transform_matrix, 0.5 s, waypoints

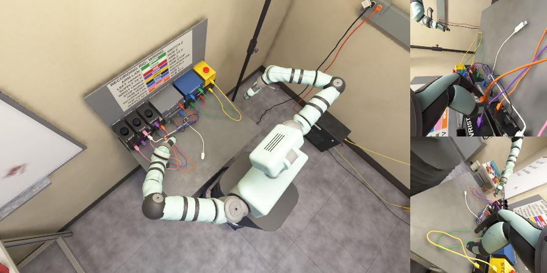R 360 -336 239, 20 -5 -98, 23 97 0, 13, tips 13 21 104, 13 57 105, 6 37 62. L 528 154 169, 57 -4 -82, 8 100 0, 3, tips 14 -28 104, 14 -49 105, 5 -38 53. Base. Camera 161 348 1304, 19 -29 -94, -74 -67 6
right matrix: -0.953 0.228 0.200 0.360 0.223 0.974 -0.048 -0.336 -0.206 -0.001 -0.979 0.239; gripper: 0.013; thumb: 0.013 0.021 0.104; index: 0.013 0.057 0.105; middle: 0.006 0.037 0.062
left matrix: -0.818 0.079 0.570 0.528 0.066 0.997 -0.044 0.154 -0.572 0.002 -0.821 0.169; gripper: 0.003; thumb: 0.014 -0.028 0.104; index: 0.014 -0.049 0.105; middle: 0.005 -0.038 0.053
base: 0.000 0.000 0.000

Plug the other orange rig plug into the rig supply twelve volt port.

right matrix: -0.953 0.228 0.201 0.360 0.223 0.974 -0.047 -0.336 -0.206 0.000 -0.979 0.238; gripper: 0.012; thumb: 0.013 0.022 0.104
left matrix: -0.817 0.080 0.571 0.562 0.065 0.997 -0.047 0.054 -0.572 -0.001 -0.820 0.158; gripper: 0.000; thumb: 0.015 -0.042 0.100; index: 0.016 -0.035 0.100
